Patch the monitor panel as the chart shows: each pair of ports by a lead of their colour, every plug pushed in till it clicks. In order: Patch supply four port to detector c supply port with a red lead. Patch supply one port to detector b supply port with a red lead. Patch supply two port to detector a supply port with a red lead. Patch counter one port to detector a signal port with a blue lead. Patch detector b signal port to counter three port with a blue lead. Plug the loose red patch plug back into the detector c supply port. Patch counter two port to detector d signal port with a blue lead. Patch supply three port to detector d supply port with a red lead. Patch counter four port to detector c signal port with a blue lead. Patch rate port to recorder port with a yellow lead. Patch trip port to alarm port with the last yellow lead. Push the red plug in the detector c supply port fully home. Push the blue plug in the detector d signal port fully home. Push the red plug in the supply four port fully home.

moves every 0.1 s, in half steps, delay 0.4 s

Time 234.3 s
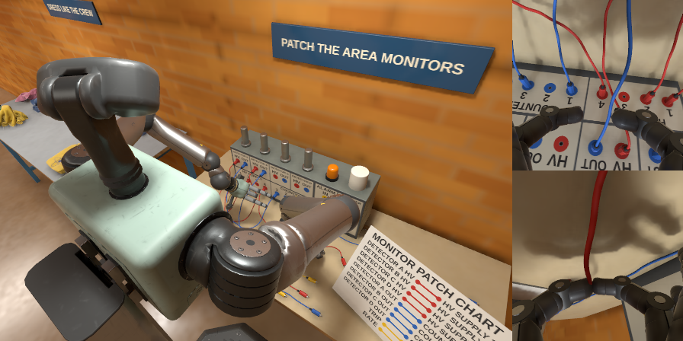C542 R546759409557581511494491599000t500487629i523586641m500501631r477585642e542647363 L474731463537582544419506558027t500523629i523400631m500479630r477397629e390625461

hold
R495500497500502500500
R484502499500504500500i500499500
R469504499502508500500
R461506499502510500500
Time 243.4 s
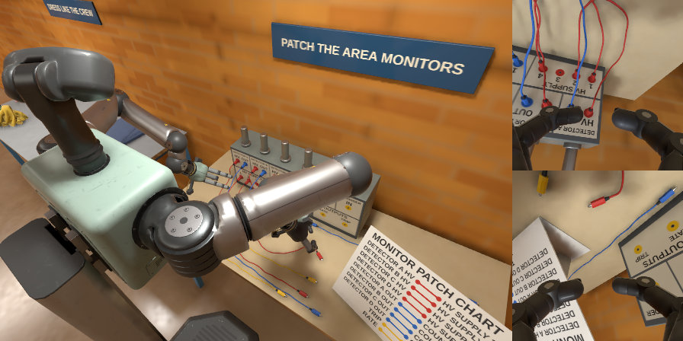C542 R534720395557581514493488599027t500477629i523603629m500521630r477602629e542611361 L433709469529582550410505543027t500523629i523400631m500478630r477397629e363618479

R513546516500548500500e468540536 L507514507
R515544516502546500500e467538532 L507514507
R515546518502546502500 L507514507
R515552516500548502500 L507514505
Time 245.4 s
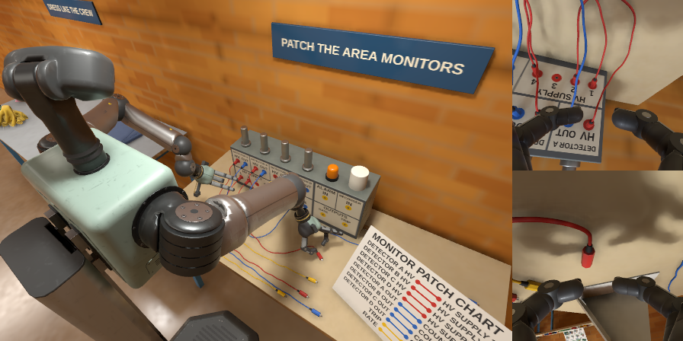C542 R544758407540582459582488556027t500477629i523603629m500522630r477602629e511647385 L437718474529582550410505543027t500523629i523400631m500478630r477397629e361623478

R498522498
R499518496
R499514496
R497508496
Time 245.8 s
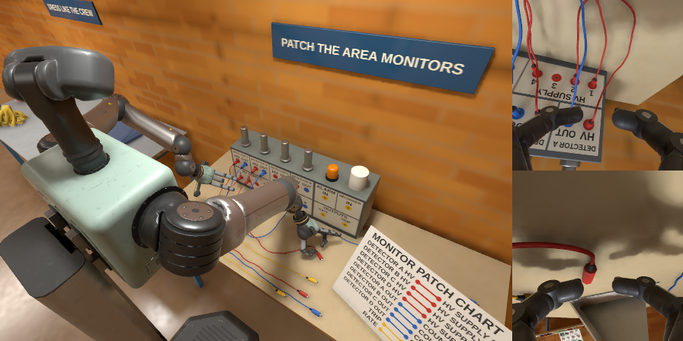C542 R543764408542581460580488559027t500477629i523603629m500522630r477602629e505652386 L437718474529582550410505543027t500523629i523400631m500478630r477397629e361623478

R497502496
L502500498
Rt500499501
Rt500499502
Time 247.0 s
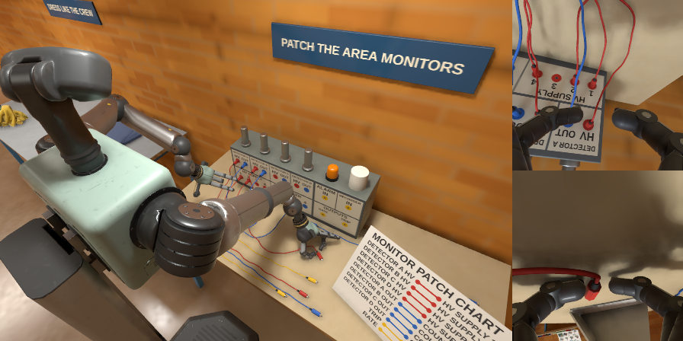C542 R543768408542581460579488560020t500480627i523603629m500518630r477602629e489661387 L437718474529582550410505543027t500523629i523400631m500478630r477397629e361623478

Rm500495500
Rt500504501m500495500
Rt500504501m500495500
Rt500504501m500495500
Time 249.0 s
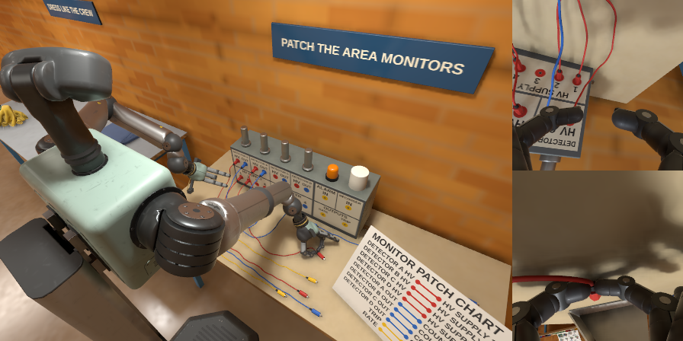C542 R543768409543581460579487559002t500485627i523596635m500505630r477589639e489661387 L427717479527582551408505539027t500523629i523400631m500478630r477397629e352620477

R469458485500468500500t500518489m500473478r500497501e561460477 L492498499
R461456485500460500500t500515491i500500499m500477483r500498501
R447456487498456502500
R435460491498452502500t500517489i500502499m500474479r500498501
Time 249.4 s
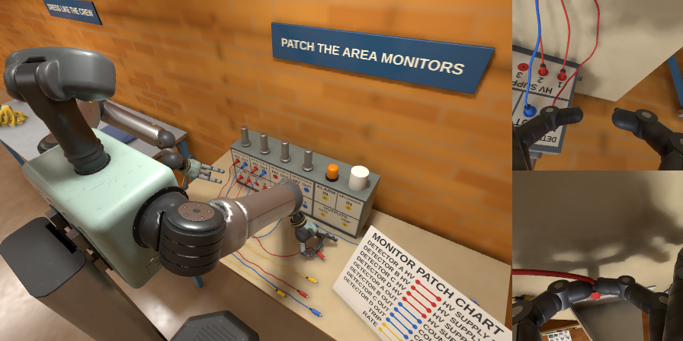C542 R541763407546581464574487566001t500486629i523587641m500505632r477585642e509652383 L421716483524582552407505535027t500523629i523400631m500478630r477397629e343618476

R426464495500450500500t500519487m500472476r500499500
R418468498498450500500t500520485i500505497m500470472e490480522
R417468500498450500500t500521485r500499500e475470541
R417468502498450500500t500519487m500471475r500497501e467468546
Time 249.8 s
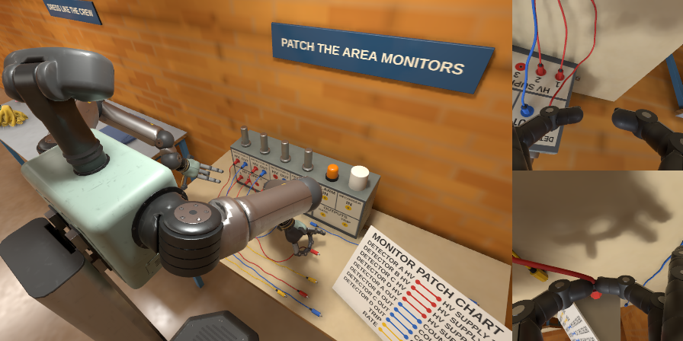C542 R531753405555581480550488586001t500486630i523584643m500505633r477583643e521644378 L420716483524582552406505535027t500523629i523400631m500478630r477397629e342618475

R420466508498452500500t500516490i500499500m500476481r500495502e462464549
R425464515500452500500t500512492i500498501m500480486r500494502e461466545
R430462528500450500500t500511493i500499500m500481487r500496502e456456548
R434458540500448500500i500497501r500499500e457446546
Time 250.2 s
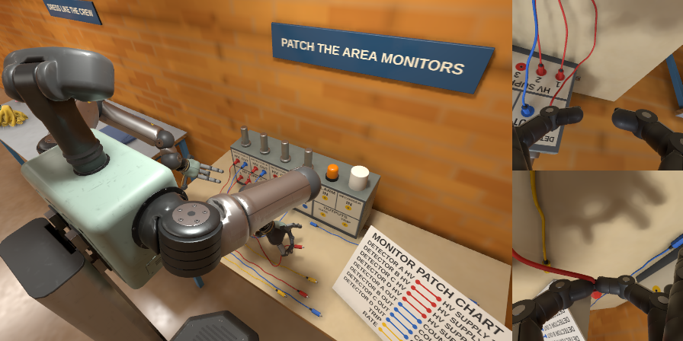C542 R514746405558581501514488598001t500487630i523588641m500505633r477581644e520638382 L420716483524582552406505535027t500523629i523400631m500478630r477397629e342618475

R440456553500450500500t500513492m500480485r500502500e471452529
R444454563500452500500t500515490i500496502m500477482r500502499e487452519
R450454572500452500500t500517488i500495502m500474479e505454507
R455454579502452500500t500518487m500472476e518458497
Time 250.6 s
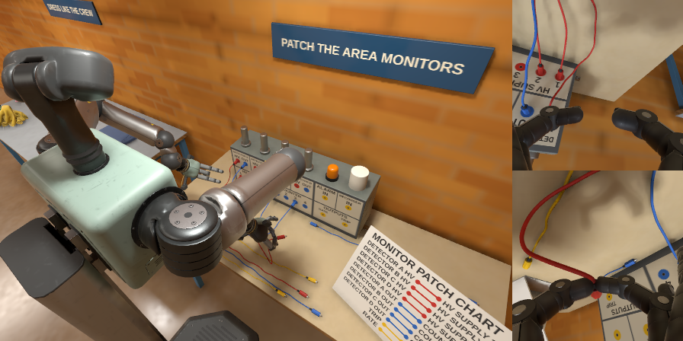C542 R498738411553581523476489597001t500487631i523586642m500505633r477575646e512630393 L420716483524582552406505535027t500523629i523400631m500478630r477397629e342618475

R467462581500456500500t500520485i500496502m500470473e535472482
R480468585500460500500t500521483m500469470r500501500e540480473
R498478584498468498500e538492473
R512488581497474496500
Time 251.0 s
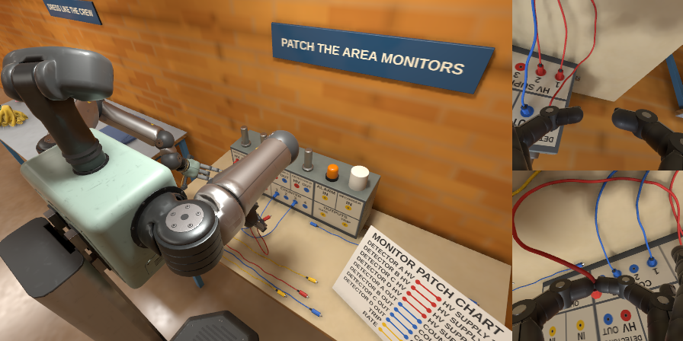C542 R486729426542581540443489582000t500487631i523581644m500505633r477577645e508619398 L420716483524582552406505535027t500523629i523400631m500478630r477397629e342618475

R522498577497480496500
R527504572497486496500
R528514558500492498500e507518493
R529522548500494498500e508532490
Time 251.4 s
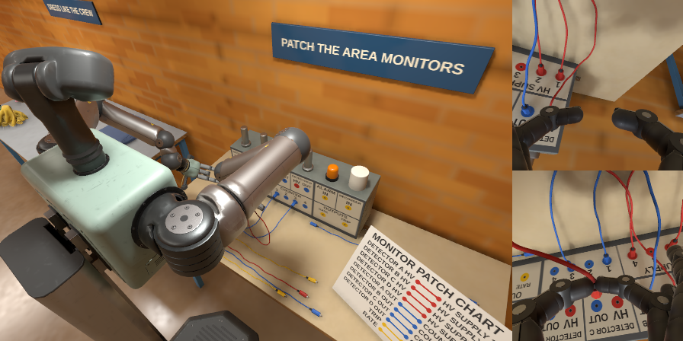C542 R482723445531582548423491564000t500487631i523578645m500505633r477578645e514615394 L420716483524582552406505535027t500523629i523400631m500478630r477397629e342618475

R526522532500498500500e501524496
R520516521
R510508508t500519486i500499500m500471474r500499500
R502502500t500516489i500497501m500475480r500497501
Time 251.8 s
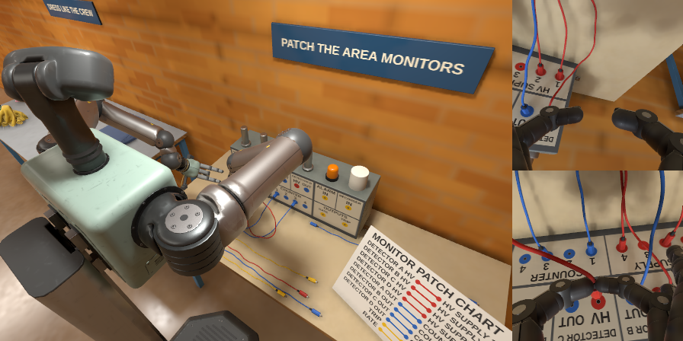C542 R488726460529582550418495556000t500487631i523578645m500505633r477578645e515615393 L420716483524582552406505535027t500523629i523400631m500478630r477397629e342618475

Rt500513491i500496501m500480485r500496501
Rt500512492i500498501m500481486r500498501
Ri500501500r500501500
hold
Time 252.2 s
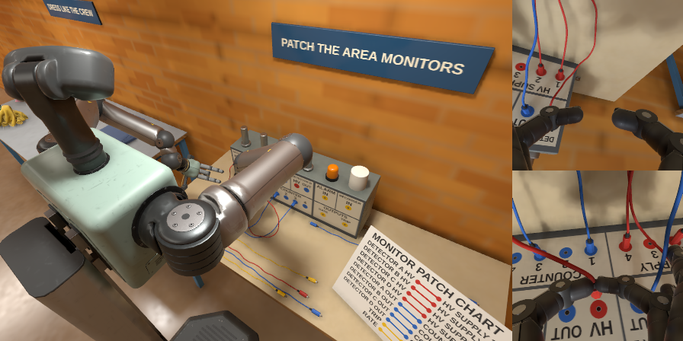C542 R491729465528582550417495556000t500487631i523577645m500505633r477577645e515619392 L420716483524582552406505535027t500523629i523400631m500478630r477397629e342617475

R499498494
R490490479502500502500
R484482464503500504500
R479478449505500505500i500501499r500501499
R481478436505504507500e523490480
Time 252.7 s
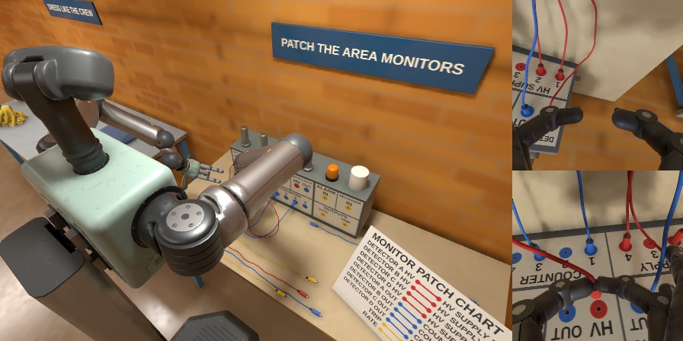C542 R491729464528582550417495556000t500487631i523576646m500505633r477576646e516619392 L420716483524582552406505535027t500523629i523400631m500478630r477397629e342617475

R499488423503516506500t500513492m500480485e521498482
R520502415501530504500t500515490m500477482
R541516412500540502500t500516488m500475479
R557526409500546498500t500518487m500473476e513544480 L500498498
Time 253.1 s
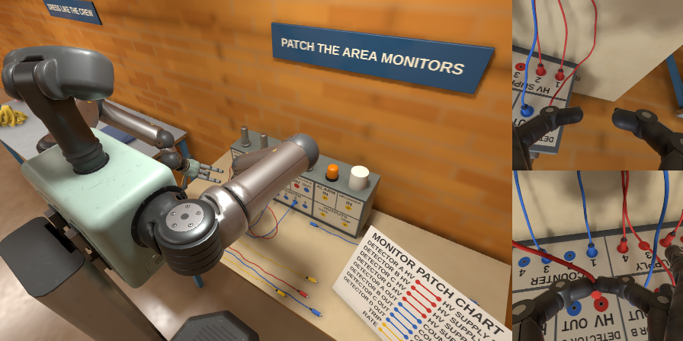C542 R487725456526581552418490556000t500487631i523577646m500505633r477577646e519617390 L420716483524582552406505535027t500523629i523400631m500478630r477397629e342617475

R563530410500550498500t500520485m500470473e505544483
R564534416498552498500t500521483m500469470e503546483
R566542424498554498500e501550482
R570552433498554498500e501546482
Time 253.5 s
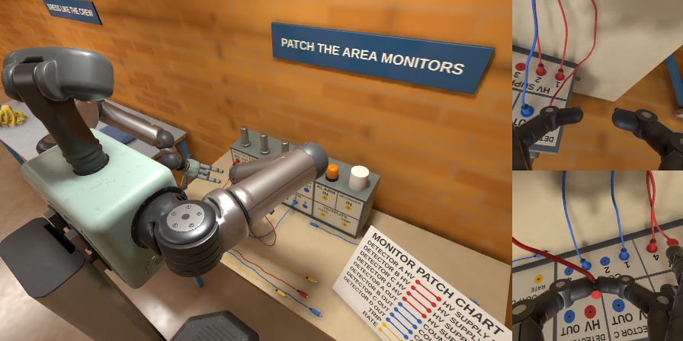C542 R493727438535582546433488574000t500487631i523577645m500505633r477577645e524620384 L420716483524582552406505535027t500523629i523400631m500478630r477397629e342618475

R572562447498552498500
R570566461498550498500t500518487i500499501m500472476r500499501
R570570470500548500500t500515489m500476481
R567572474500546500500t500516488m500475479
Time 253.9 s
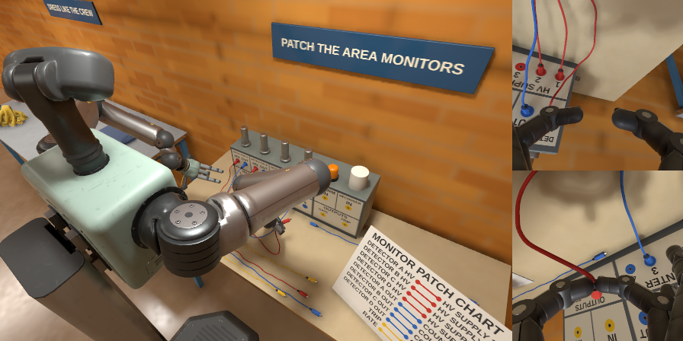C542 R508735421550582528466489593000t500487631i523577645m500505633r477577645e526630380 L420716483524582552406505535027t500523629i523400631m500478630r477397629e341618475

R551568481500536500500t500518487m500472476
R534560488500524500500t500520485m500470473e478532502
R517548493500512500500t500521483i500501499m500468470r500501499
R506538497
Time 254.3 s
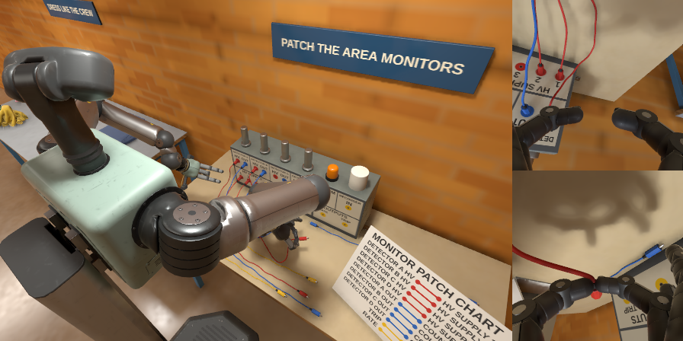C542 R523750413557582507502490599000t500487631i523577646m500505633r477577646e525640376 L420716483524582552406505535027t500523629i523400631m500478630r477397629e341618475

R500532498
R500524498t500518487i500499500m500472476r500499500
R498518498500500502500t500515490i500496502m500477482r500498501
R498514498t500517488i500496502m500475479r500499501
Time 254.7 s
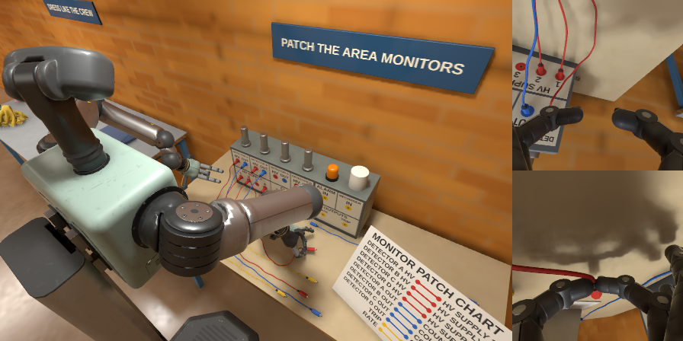C542 R530763411558581497518491598000t500487631i523577646m500505633r477577646e521648375 L420716483524582552406505535027t500523629i523400631m500478630r477397629e341617475

Rt500518487i500496502m500472476
Rt500520485i500497502m500470473r500501500
Ri500498501m500470472r500502499
Rt500513490i500503499m500481482r500508496
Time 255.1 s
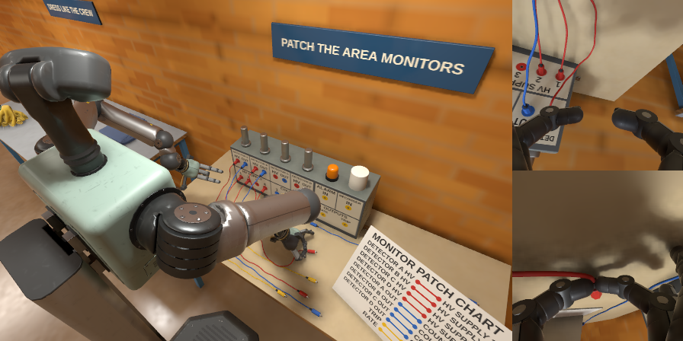C542 R530766410558581500519487597000t500487631i523580643m500505634r477576646e520650374 L420715482524582552407505535027t500523629i523400631m500478630r477397629e342617475

Rt500500496i500510495m500501493r500516491
Rt500491498i500519488m500515497r500518489
Rt500488500i500511493m500519499r500516489
Ri500508494m500517502r500512491
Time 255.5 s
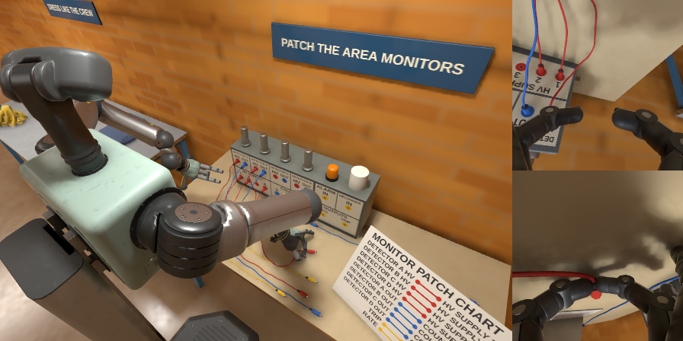C542 R530766410558581500519486597000t500487631i523581643m500505634r477577645e521650373 L420716483524582552406505535027t500523629i523400631m500478630r477397629e342618475

Rt500495500i500508493m500508501r500508494
Rt500498500i500508493m500502501
Ri500505496
Ri500500499
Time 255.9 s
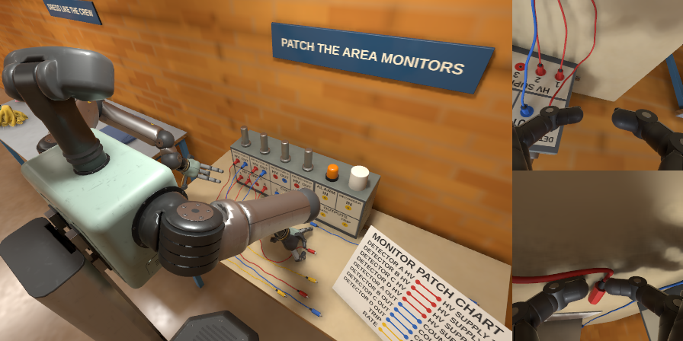C542 R530767411558582498519489598020t500480629i523597634m500517630r477596634e520651374 L420716483524582552406505535027t500523629i523400631m500478630r477397629e342618475

Ri500499501
Ri500499501
hold
hold
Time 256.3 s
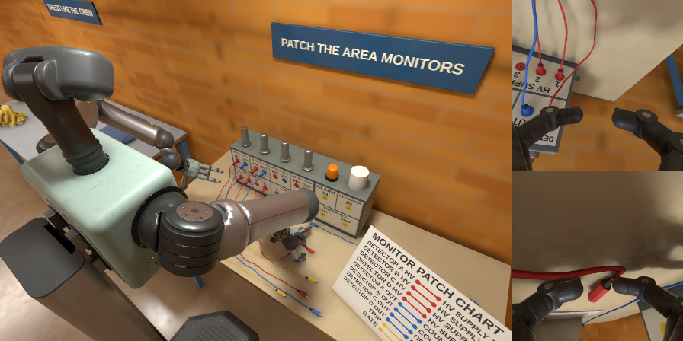C542 R530767411558582497518490598027t500477629i523604628m500522631r477603629e519651375 L420716483524582552406505535027t500523629i523400631m500478630r477397629e341617475

hold
hold
hold
hold
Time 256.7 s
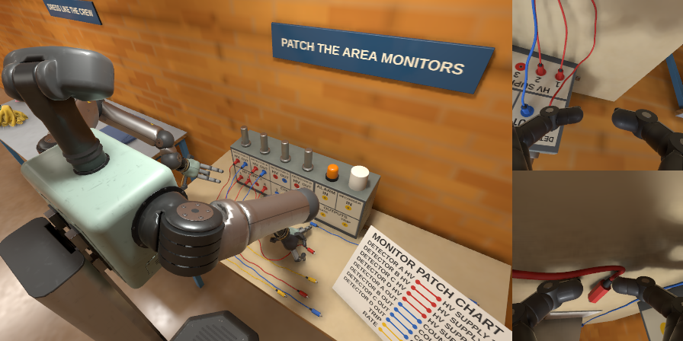C542 R530767411558582497518490598027t500477629i523603629m500522631r477603629e519651375 L420716483524582552406505535027t500523629i523400631m500478630r477397629e342617475

hold
hold
R500500498
hold
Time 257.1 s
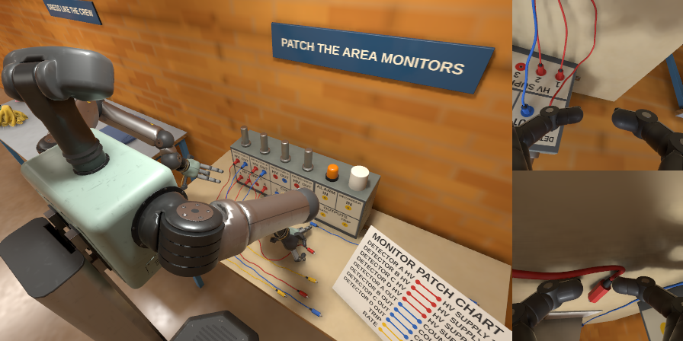C542 R530767411558582497518490598027t500477629i523603629m500522631r477603629e519651375 L420716483524582552406505535027t500523629i523400631m500478630r477397629e342617475

hold
R500498500500502500500
R504498501500508500500
R506500501500516500500
R508500501500524500500
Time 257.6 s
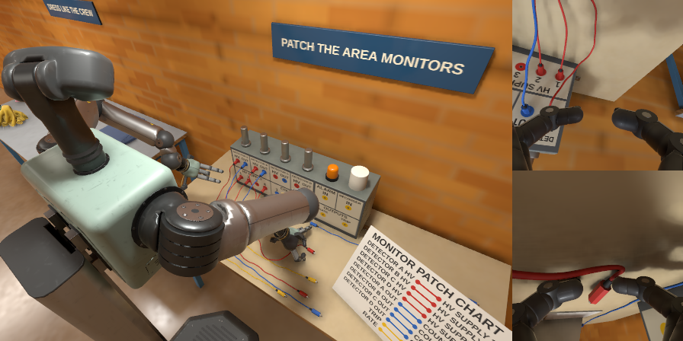C542 R530767411558582497518490598027t500477629i523603629m500522631r477603629e519651375 L420716483524582552406505535027t500523629i523400631m500478630r477397629e342617475

R509500503500528500500
R509500505500530500500
R511500504500532500500
R509502503500526500500t500501500
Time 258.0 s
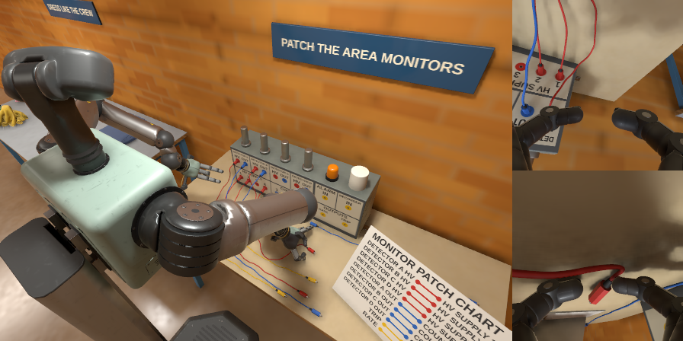C542 R530767411557582494524490596027t500477629i523603629m500522631r477603629e517652376 L420716483524582552406505535027t500523629i523400631m500478630r477397629e342617475

R506502499500518500500
R504502499502510500500
hold
hold
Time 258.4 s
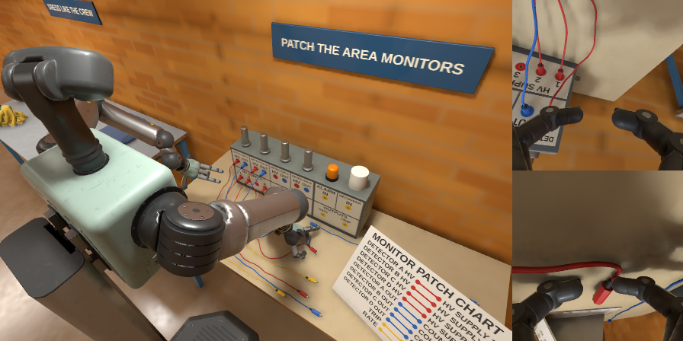C542 R532768412555582481545491589027t500477629i523603629m500522631r477603629e512655379 L420716483524582552406505535027t500523629i523400631m500478630r477397629e342617475

hold
Rt500501501
hold
R505500503
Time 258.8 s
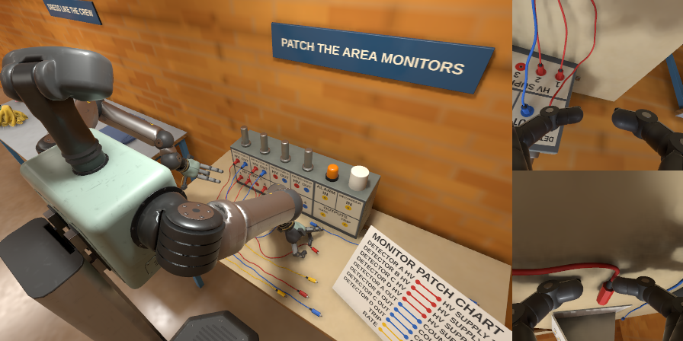C542 R533768412552582476553491584027t500477629i523603629m500522631r477603629e509656380 L420716483524582552406505535027t500523629i523400631m500478630r477397629e342617475

R509500507
R513500504
R516500499
R517500495
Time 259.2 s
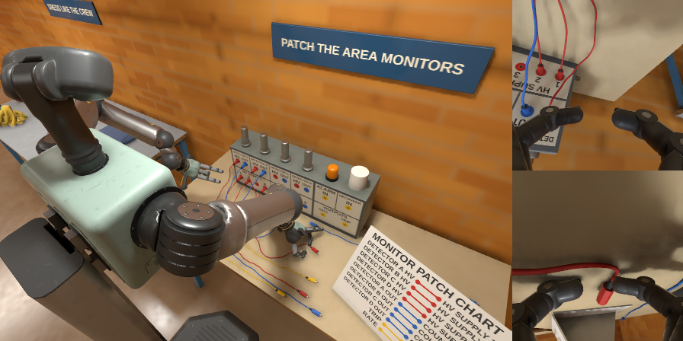C542 R533768412552582476553491584027t500477629i523603629m500521631r477603629e509656380 L420716483524582552406505535027t500523629i523400631m500478630r477397629e342618475

R515502493
R509502492
hold
hold
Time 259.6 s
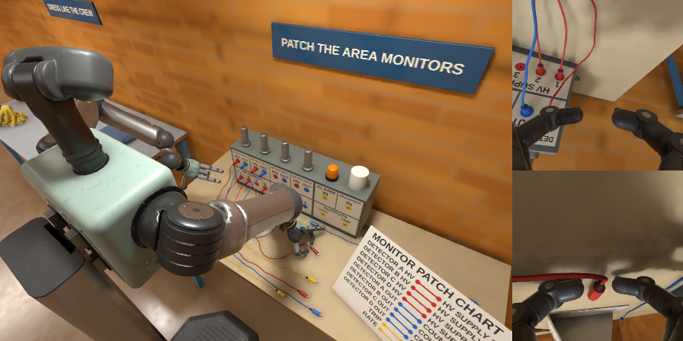C542 R536768413552582476553491584026t500478629i523603629m500522631r477603629e509656380 L420716483524582552406505535027t500523629i523400631m500478630r477397629e342618475

Rt500499502
Rt500500501m500498500
R505504495t500503501m500495500
R509508494m500495500
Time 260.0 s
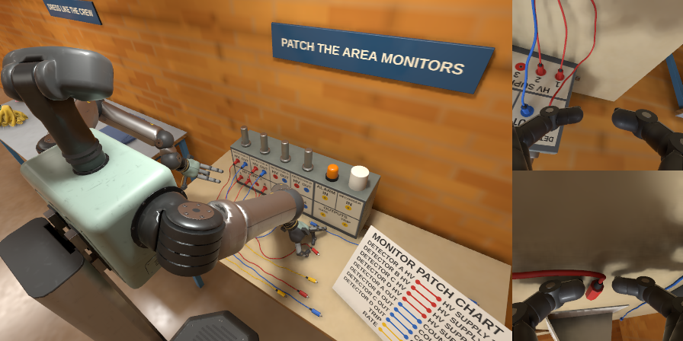C542 R537768413552582476553490584025t500479628i523603629m500522631r477603629e510656380 L420716483524582552406505535027t500523629i523400631m500478630r477397629e342617475

Rt500503501m500495500
R506508497t500502501m500495500
Rt500502501m500495500
Rm500495500
R506506499t500502502m500495500
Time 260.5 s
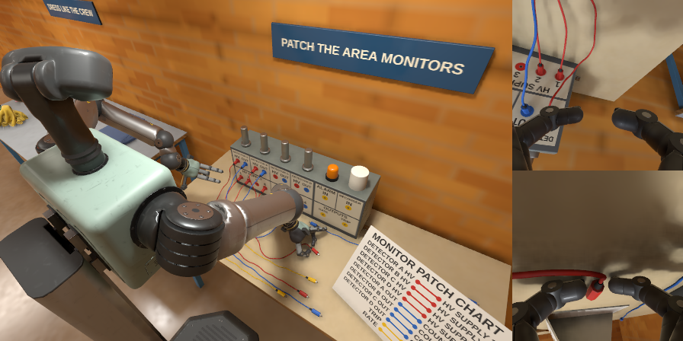C542 R537768412552582476553491584019t500481628i523603629m500517631r477603629e510656380 L420716483524582552406505535027t500523629i523400631m500478630r477397629e342617475

Rt500503502m500495500
Rm500495500
Rt500499501m500499499
Rt500501500i500498502m500496497r500499501
